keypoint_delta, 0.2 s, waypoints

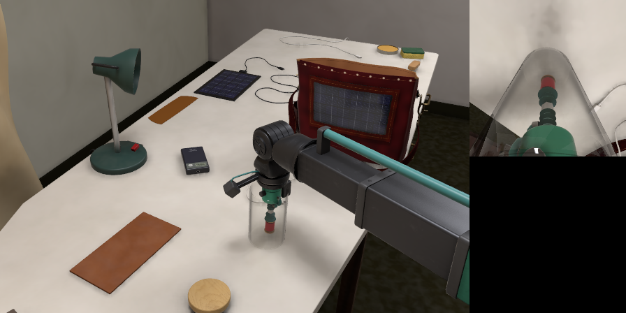R 79 659 803, 0 100 0, -61 1 79, 0. Camera 709, 0 53 85, 100 0 0

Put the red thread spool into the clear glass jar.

R500513500
